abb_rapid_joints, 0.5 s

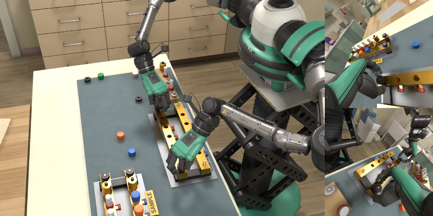R joints 97 51 -110 106 121 -52 -67, 403 -99 75, -1 -1 -100, -26 97 -1, 36, tips 15 21 125, 24 72 126, 6 72 126, -10 41 66, -21 39 60. L joints 71 64 -86 130 33 -80 90, 438 200 75, 0 -1 -100, -95 -30 0, 35, tips 15 -22 124, 24 -72 125, 7 -72 125, -10 -41 66, -21 -39 60. Torso joints 264. Base. Camera 746 889 945, -26 -72 -65, -94 34 0
T_ROB_R: MoveAbsJ [96.8,51.2,-109.5,105.7,120.7,-52.3,-66.8], vmax, fine, tool0;
T_ROB_R: g_MoveTo 36.2;
T_ROB_R: Set_thumb [14.9,21.1,124.5];
T_ROB_R: Set_index [23.8,72.2,125.6];
T_ROB_R: Set_middle [6.4,72.4,125.8];
T_ROB_R: Set_ring [-9.9,40.7,66.3];
T_ROB_R: Set_little [-21.4,39.1,59.7];
T_ROB_L: MoveAbsJ [71.3,64.5,-86.0,129.9,33.1,-80.0,89.5], vmax, fine, tool0;
T_ROB_L: g_MoveTo 35.0;
T_ROB_L: Set_thumb [15.0,-21.8,124.5];
T_ROB_L: Set_index [23.7,-71.8,125.2];
T_ROB_L: Set_middle [6.5,-71.8,124.8];
T_ROB_L: Set_ring [-10.0,-40.5,66.0];
T_ROB_L: Set_little [-21.5,-38.6,59.6];
Set_torso [263.5];
Set_base [0.0,0.0,0.0];

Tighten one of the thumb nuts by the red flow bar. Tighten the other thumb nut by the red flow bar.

T_ROB_R: MoveAbsJ [93.2,35.8,-104.6,88.6,125.2,-82.0,-105.2], vmax, fine, tool0;
T_ROB_R: g_MoveTo 17.7;
T_ROB_R: Set_thumb [15.0,30.7,124.6];
T_ROB_R: Set_index [23.8,61.4,125.6];
T_ROB_R: Set_middle [6.4,61.6,125.9];
T_ROB_R: Set_little [-21.2,39.1,59.8];
T_ROB_L: MoveAbsJ [67.3,46.2,-78.9,117.8,39.4,-114.5,127.2], vmax, fine, tool0;
T_ROB_L: g_MoveTo 23.1;
T_ROB_L: Set_thumb [15.0,-24.6,124.5];
T_ROB_L: Set_index [23.7,-62.8,125.3];
T_ROB_L: Set_middle [6.5,-64.8,124.8];
T_ROB_L: Set_ring [-10.1,-40.5,65.2];
T_ROB_L: Set_little [-21.2,-38.7,59.7];
Set_base [0.0,0.1,0.0];
